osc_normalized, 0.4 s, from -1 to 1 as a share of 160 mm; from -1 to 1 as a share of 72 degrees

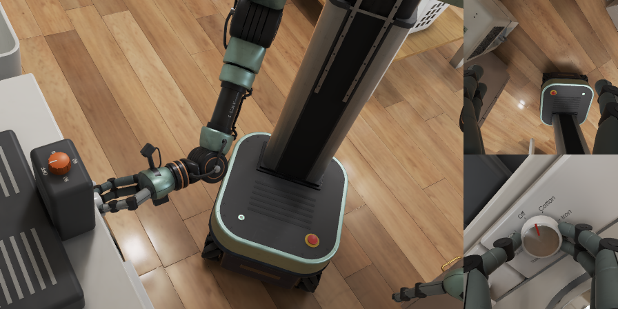R 523 -417 778, 70 -71 1, -54 -55 -63, 41, tips 0 -30 145, 12 27 146, -12 29 146. L 543 238 831, 0 0 -100, 0 -100 0, 126, tips 0 75 145, 12 -74 147, -12 -74 147. Camera 987 -204 1674, -60 0 -80, -25 95 18

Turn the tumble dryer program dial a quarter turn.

[0.000, 0.000, -0.001, 0.376, -0.380, 0.003, 0.60, 0.000, 0.000, 0.000, 0.000, 0.000, 0.000, 0.000, 0.000, 0.000, 0.000, 0.002, 0.000, 0.000, 0.000, 0.000, -1.00, 0.000, 0.000, 0.000, 0.000, 0.000, 0.000, 0.000, 0.000, 0.000]
